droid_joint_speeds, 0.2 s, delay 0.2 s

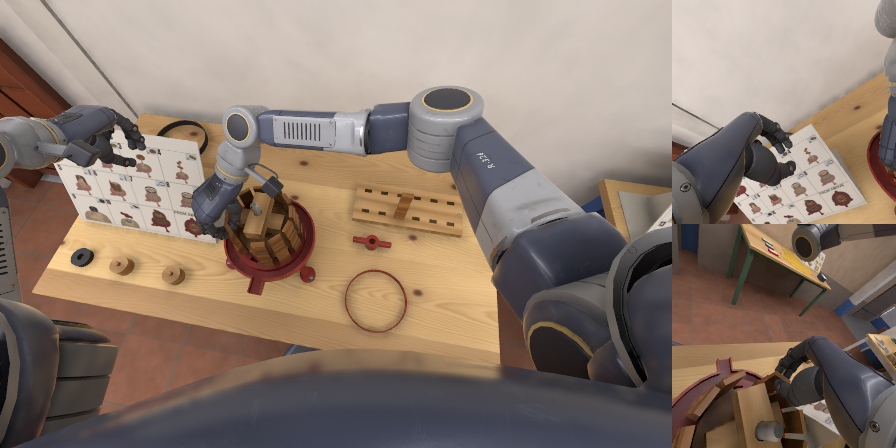R joints -11 72 -93 56 116 -59 -69, 366 201 226, -7 4 -100, -55 83 7, 5, tips 16 39 123, 23 59 125, 6 58 124, -10 43 56, -22 42 51. L joints 83 48 -64 111 57 -76 -4, 474 341 358, 17 -4 -98, -96 20 -18, 18, tips 15 -30 125, 24 -63 126, 6 -63 126, -10 -41 66, -22 -39 60. Torso joints 755. Base. Head -5 65. Camera 94 -3 794, 42 -4 -91, -9 -100 0

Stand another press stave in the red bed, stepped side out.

[-0.04, -0.10, 0.01, -0.08, -0.04, 0.04, -0.08, 1.00, -0.007, -0.020, 0.010, 0.001, 0.007, 0.004, -0.001, 0.007, 0.005, 0.000, 0.000, 0.000, 0.000, 0.000, 0.000, 0.00, 0.00, 0.00, 0.00, 0.00, 0.00, 0.00, 0.81, 0.000, 0.000, 0.000, 0.000, 0.000, 0.000, 0.000, 0.000, 0.000, 0.000, 0.000, 0.000, 0.000, 0.000, 0.000, 0.000, 0.000, 0.000, 0.00, 0.00, 0.00]
